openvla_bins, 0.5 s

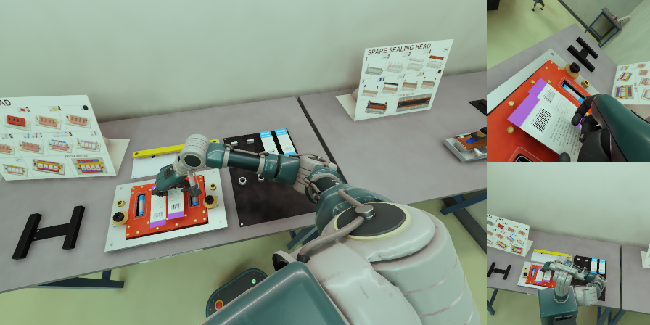R -230 104 653, -3 52 85, -97 18 -15, 26, tips 17 19 107, 17 76 108, 6 44 67, -10 41 59, -22 41 54. Base. Head -30 56. Camera 1540, 0 -56 -83

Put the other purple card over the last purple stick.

124 135 131 128 128 128 31 128 128 128 128 128 128 128 128 128 128 128 128 128 128 128 128 128 128 128 128
